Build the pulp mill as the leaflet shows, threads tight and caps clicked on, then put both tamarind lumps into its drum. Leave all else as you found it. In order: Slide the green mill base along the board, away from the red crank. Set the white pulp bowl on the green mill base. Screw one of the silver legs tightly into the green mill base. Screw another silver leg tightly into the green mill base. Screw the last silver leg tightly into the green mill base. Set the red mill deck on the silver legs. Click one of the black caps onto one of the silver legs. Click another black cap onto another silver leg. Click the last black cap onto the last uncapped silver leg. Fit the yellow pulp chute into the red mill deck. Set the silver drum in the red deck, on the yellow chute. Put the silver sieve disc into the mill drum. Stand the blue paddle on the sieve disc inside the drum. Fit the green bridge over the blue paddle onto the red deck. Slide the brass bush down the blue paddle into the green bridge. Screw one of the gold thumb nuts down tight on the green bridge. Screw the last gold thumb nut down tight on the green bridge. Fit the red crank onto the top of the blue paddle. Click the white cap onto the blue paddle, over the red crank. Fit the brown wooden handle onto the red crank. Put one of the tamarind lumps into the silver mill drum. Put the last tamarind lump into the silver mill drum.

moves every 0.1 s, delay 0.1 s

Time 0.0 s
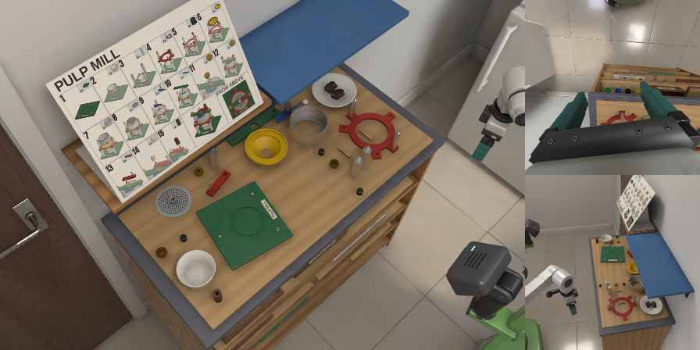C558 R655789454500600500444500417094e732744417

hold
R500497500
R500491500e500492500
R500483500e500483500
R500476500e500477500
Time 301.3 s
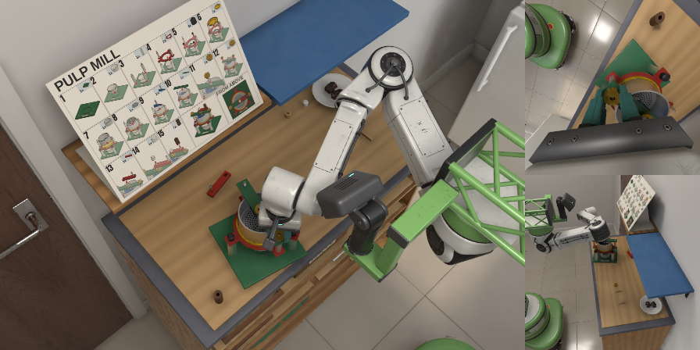C558 R515792387500600500401500516027e573713448

hold
R500499500500500500512
hold
hold
hold
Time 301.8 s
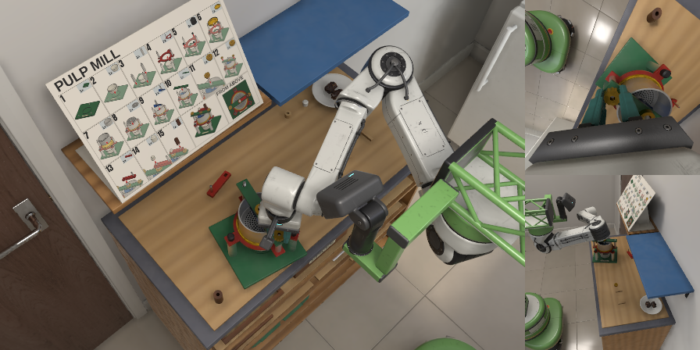C558 R515792387500600500402500519027e573713448

hold
R501500500500491500500
R501500500500478500500
R500500500500464500500e500507503
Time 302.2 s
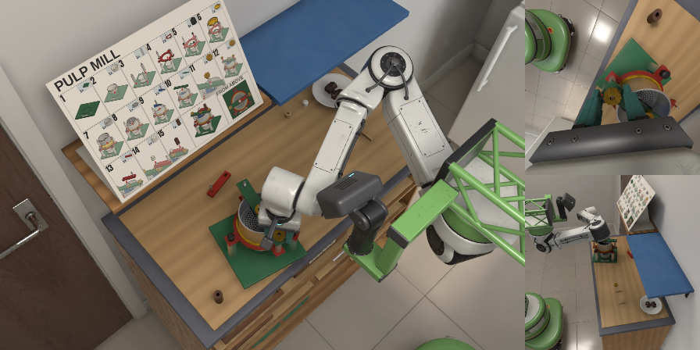C558 R515791387500600500401500514039e573713448

R500500499500454500500
R500499499500449500500
R500500500500447500500e500511504
R500500500500447500500
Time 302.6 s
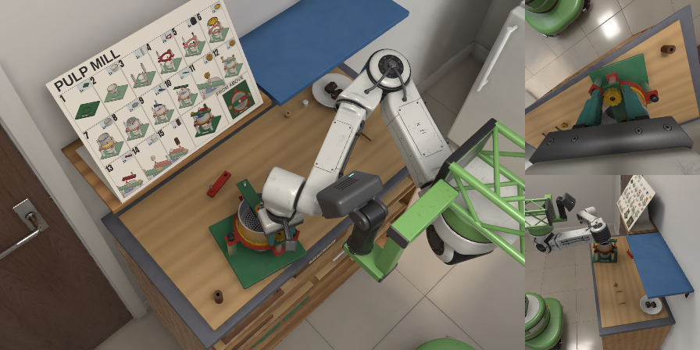C558 R515791387500600500411500455039e572718450

R500500500500447500500
R500499500500447500500e500510503
R500499500500447500500
R500500500500447500500
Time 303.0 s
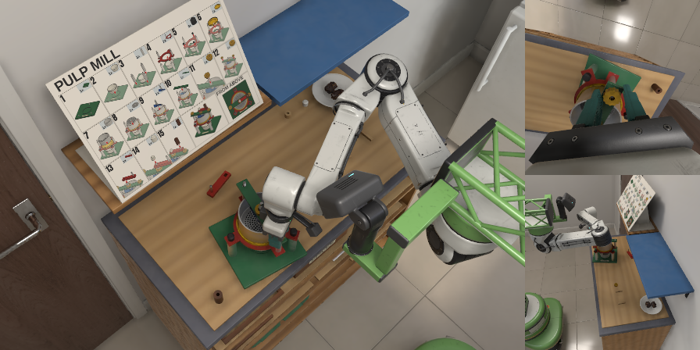C558 R515791387500600500467500406039e572722451

R500500500500447500500e499510502
R500500500500447500500
R500499500500446500500
R500500500500446500500e498511501
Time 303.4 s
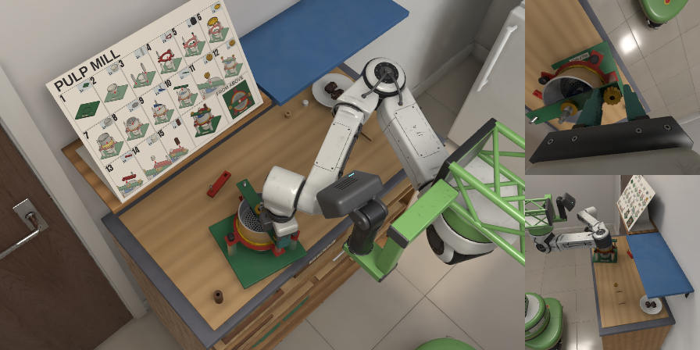C558 R515791387500600500542500409039e572727452

R500500500500447500500
R501500499500447500500e499507501
R501500499500447500500
R500499500500447501500
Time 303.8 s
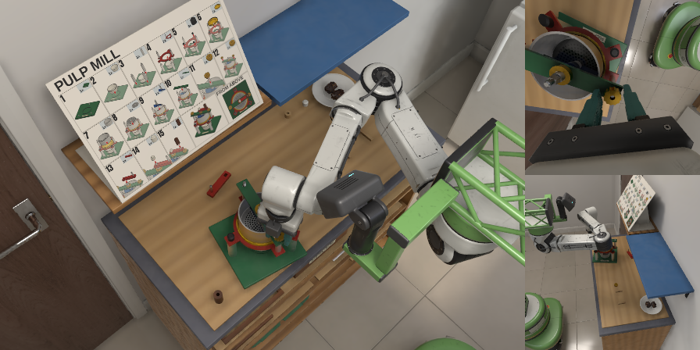C558 R515791387500600499590499455039e571731453

R500500500500447501500e499508500
R500500500500447500500
R500500500501447500500
R500500500500447500500
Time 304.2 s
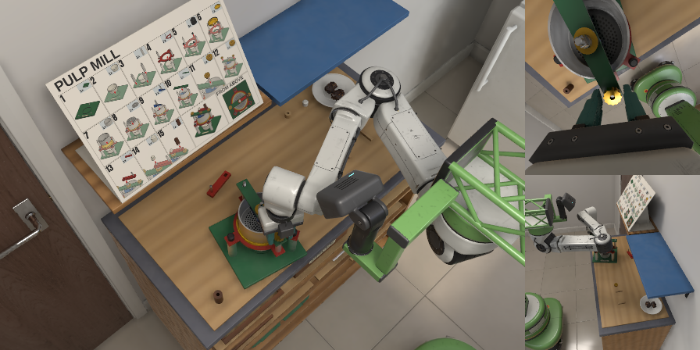C558 R515791387500600500595500530039e571735453

R501499500500447500500e499507500
R500499500500447500500
R500499500500447500500
R500500500500447500500e500508501
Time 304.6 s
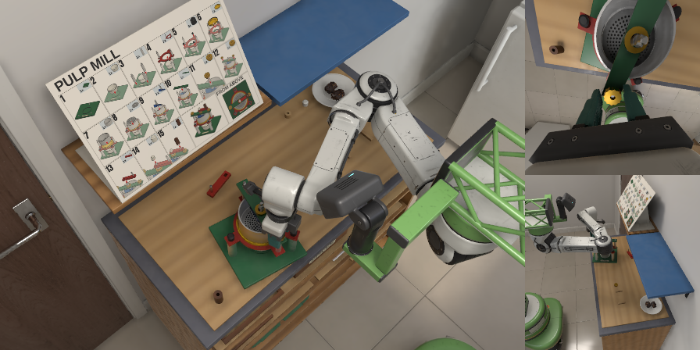C558 R515791387500600500548500588039e570738453

R500500500500447500500
R500500500500451500500
R500500500500459500500e499506500
R500500500500472501500
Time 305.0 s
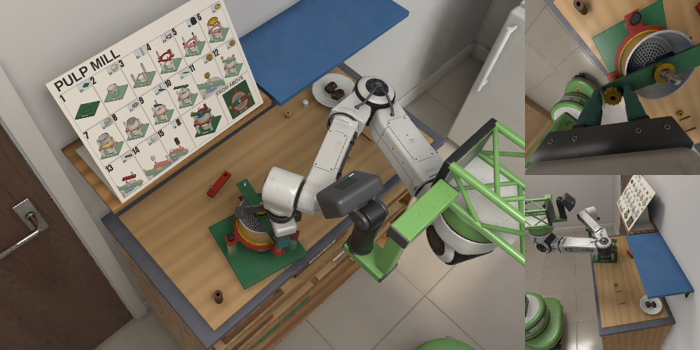C558 R515791387501600500466500594039e570742453

hold
R501500500500497500500
R500499500500500500461
R500499500
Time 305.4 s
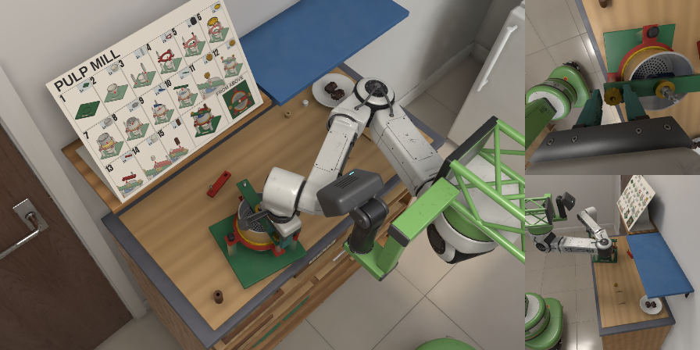C558 R515792387500600500444500583039e570743453

hold
hold
hold
hold
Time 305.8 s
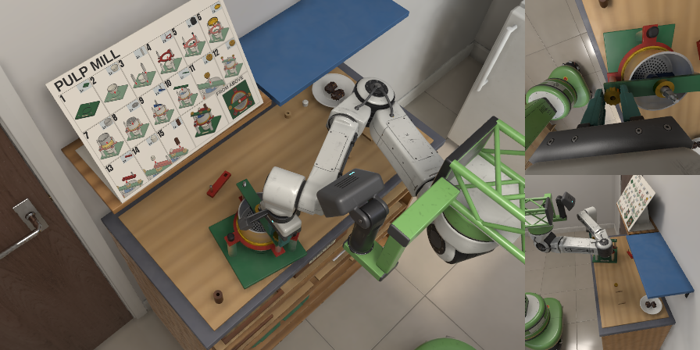C558 R515791387500600500444500583029e570743453

hold
R501500499500509499500
R501500499500522499500
R501500499500536500500e501492500
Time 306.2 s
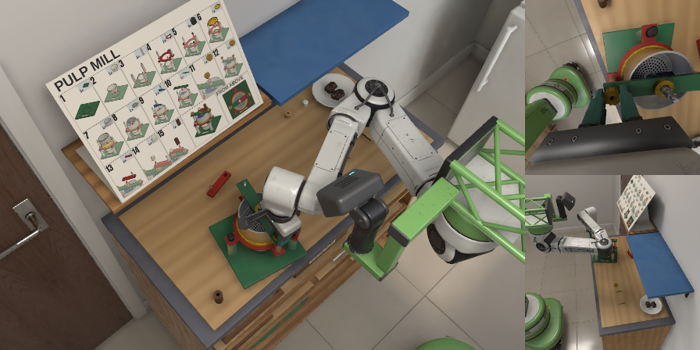C558 R515791387500600500447500585027e570743453

R501500500500546500500
R501500500500552500500
R501500499500554500500e501491500
R500500499499554500500
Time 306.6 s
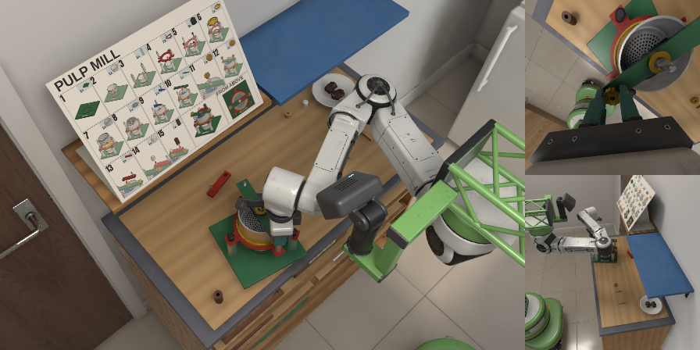C558 R515791387500600500506500600027e570740453

R500500499499553500500
R501500499500553500500e501491500
R501500499500553500500
R500500499499553500500
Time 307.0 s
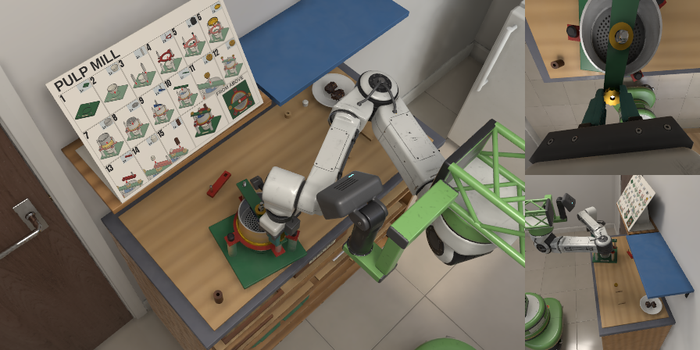C558 R515791388500600500567500574027e571737453

R500500499499553500500e502491500
R500500499499553500500
R500500499500554500500
R500500499500554500500e501490499
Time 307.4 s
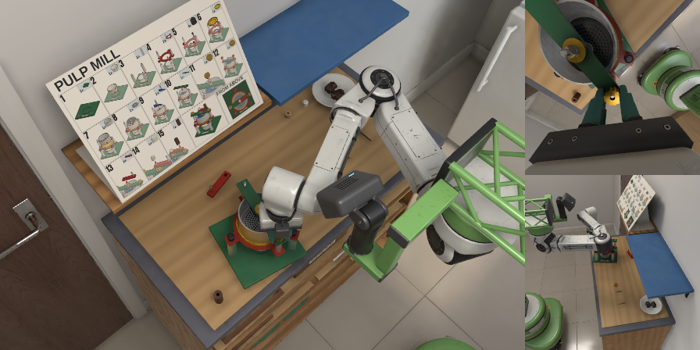C558 R515792388500600500600500498027e571733453

R500500499499553500500
R500500499499553500500
R500500499500553500500e501489499
R500500499500553500500
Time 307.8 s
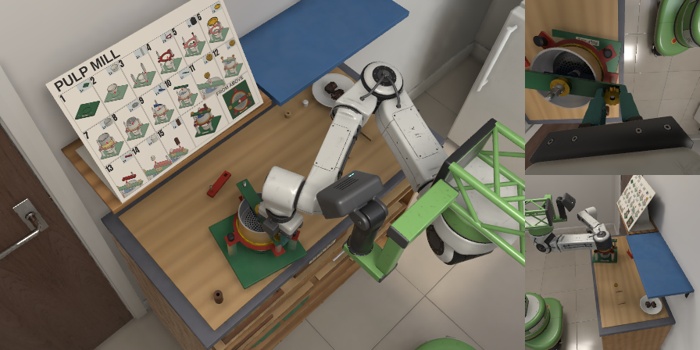C558 R515792388500600500570500429027e572729452

R500500499500553500500
R500500499500553500500e501489498
R500500499500553500500
R500500499500554500500
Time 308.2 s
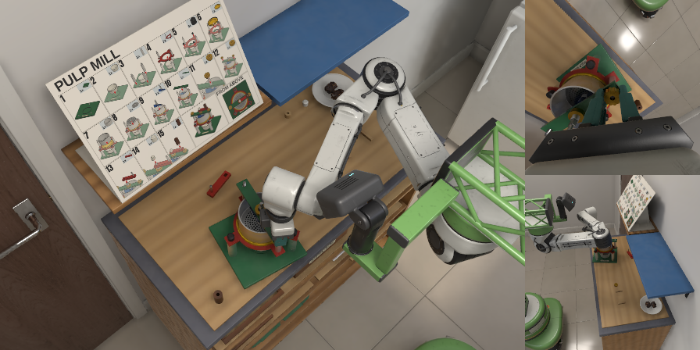C558 R515792387500600500501500400027e572725452

R500500500500554500500e501488497
R500500500500553500500
R500500500500553500500
R500500499500553500500e500488496
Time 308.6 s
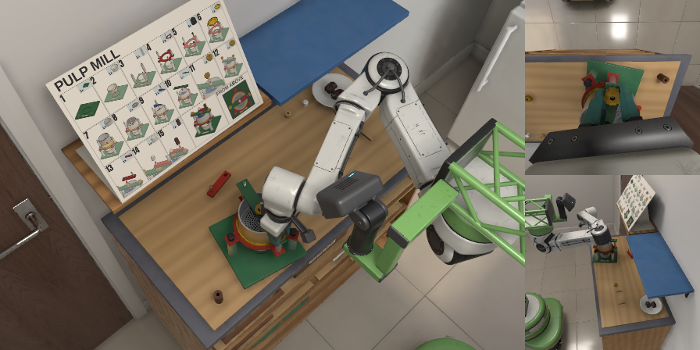C558 R515792387500600500438500422027e572720450

R500500499500553500500
R500500500500549500500
R500500500500541500500e500490497
R500500500500528500500
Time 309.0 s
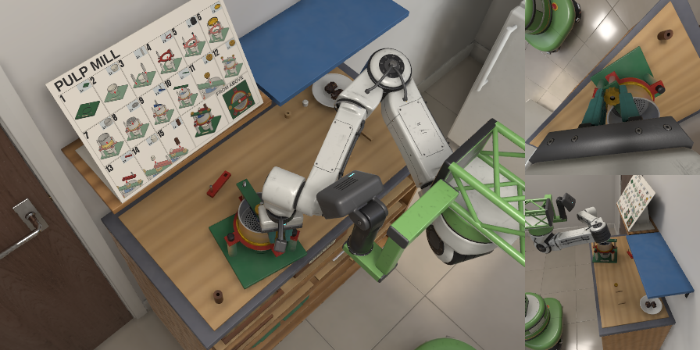C558 R515792387500600500400500494027e573716449

hold
R500500500500503500500
hold
hold
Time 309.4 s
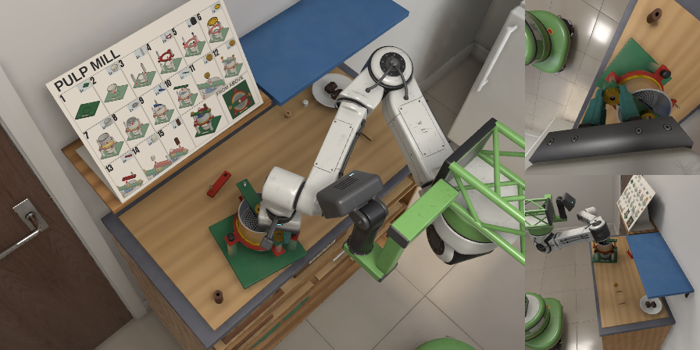C558 R515792387500600500402500519027e573713448

hold
hold
R500500499
hold
hold
R500500499500500500512
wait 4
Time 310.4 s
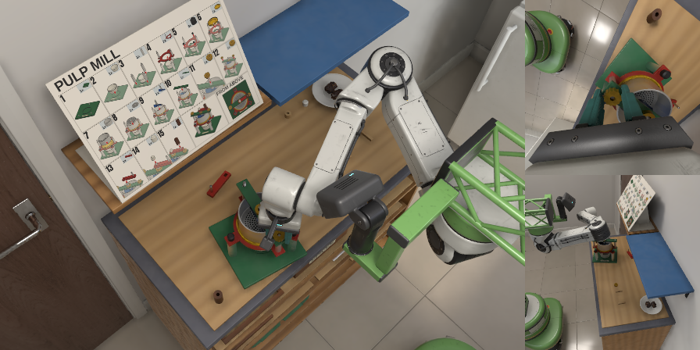C558 R515792387500600500402500519038e572714448

hold
R500500500500497500500
R500500500500485500500
R500500500500471500500
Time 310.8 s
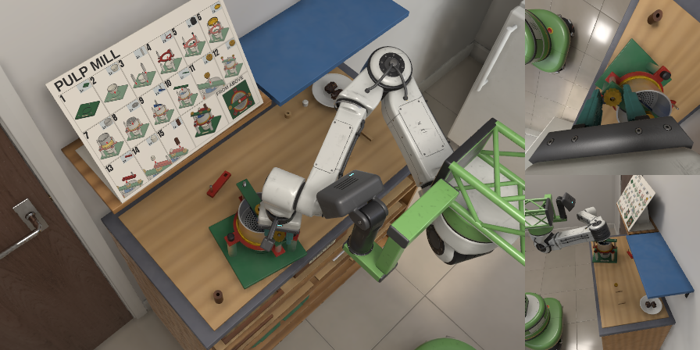C558 R515792387500600500401500515039e572714448

R500500500500458500500e500508503
R500500500500451500500
R500499500500448500500
R500499500500447500500e500510503
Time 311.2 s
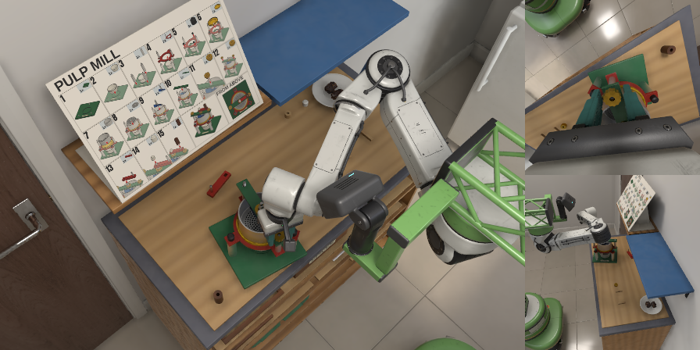C558 R515792387500600500407500463039e572717450

R500500500500447500500
R501500500500447500500
R500500500500447500500e499511503
R500500500500447500500
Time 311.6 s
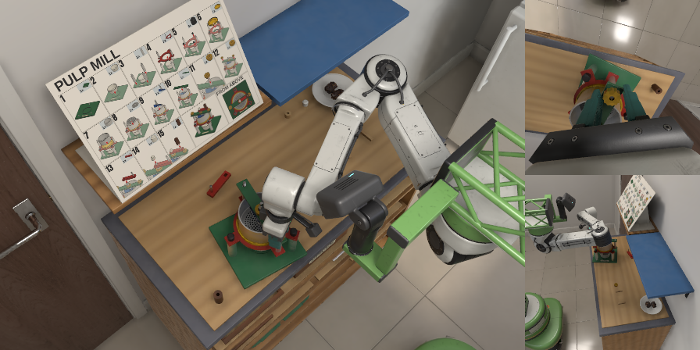C558 R515792387500600500467500406039e572723451

R500500500500447500500
R500500500500446500500e499508501
R500499499500446500500
R500499499500447500500
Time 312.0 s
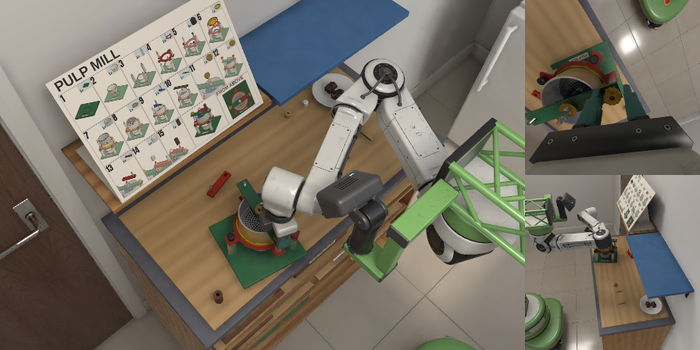C558 R515792387500600500543500410039e572727452

R500500500500447501500e499510501
R501500500500447501500
R501500500500447500500
R500500500500447500500e498508500
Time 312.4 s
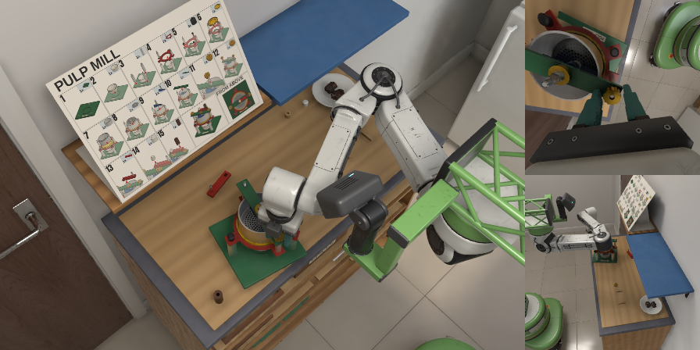C558 R515792387500600499593500464039e572731453

R500500500500447500500
R500499500500447500500
R500499500500447500500e498509500
R500500500500447501500
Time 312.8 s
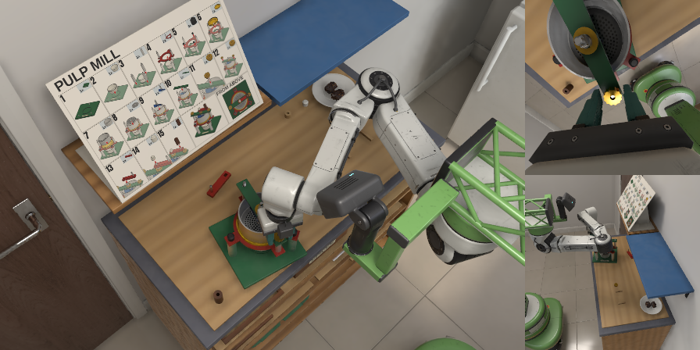C558 R515792387501600500592500539039e571735453

R501500500500447501500e500505500
R500500500500447500500
R500499500500447500500
R500500500500447500500
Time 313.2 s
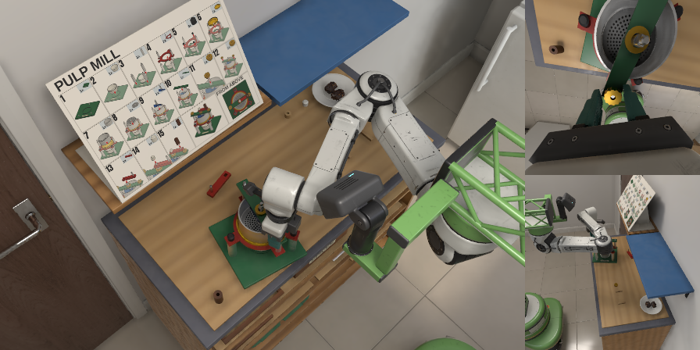C558 R515792387501600500539500592039e571738453

R500500500500447501500e500505500
R500500499500448500500
R501499500500455500500
R500499500500465500500
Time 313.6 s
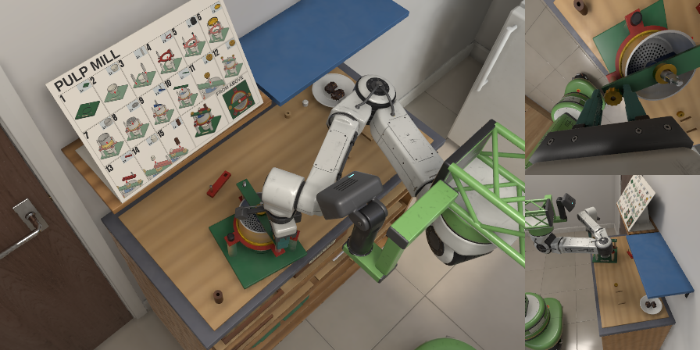C558 R515792387500600500466500594039e570741453

R500500500500480500500
hold
hold
R500500500500500500461
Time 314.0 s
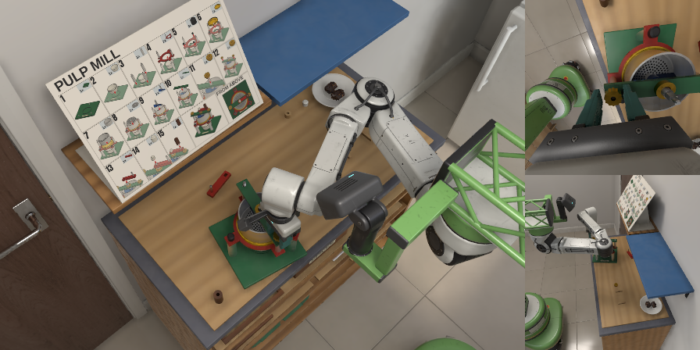C558 R515792387500600500444500583039e570743453

hold
hold
hold
hold
hold
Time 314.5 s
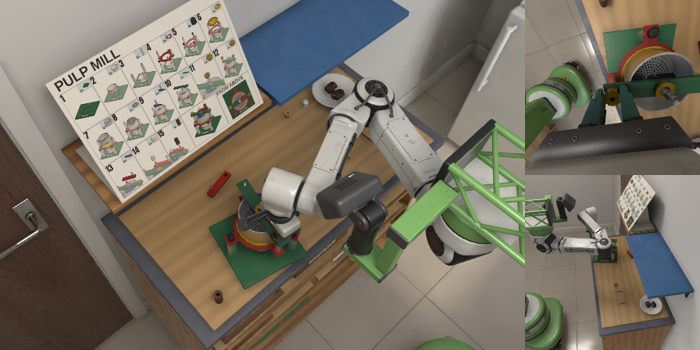C558 R515792387500600500444500583027e570743453

R501499500500503500500
R501499500500515500500
R501499499500530500500
R501499499500542500500e502491501
